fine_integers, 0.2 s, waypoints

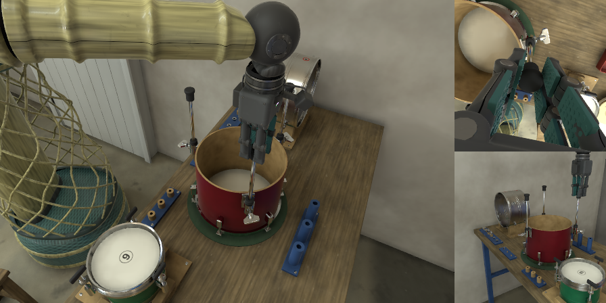R 905 -511 1137, 0 0 -100, -44 -90 0, 22. Base. Camera 850 -948 1556, 0 71 -70, 100 2 2
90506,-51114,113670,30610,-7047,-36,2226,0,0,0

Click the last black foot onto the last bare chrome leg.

90457,-51044,111520,30578,-7113,-63,35,37,0,-8
